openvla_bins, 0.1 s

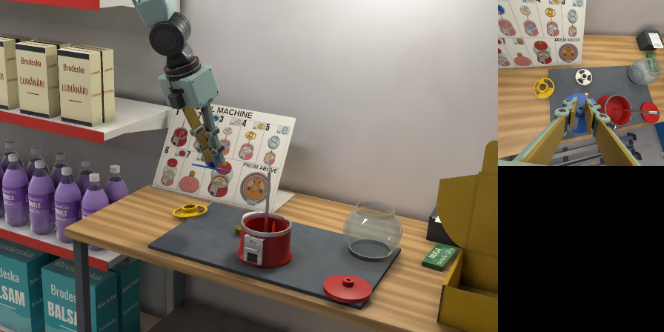R -93 -28 1715, 27 84 47, 74 14 -66, 20. Camera 789, 4 -94 -33

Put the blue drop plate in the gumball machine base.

138 123 122 133 114 128 0
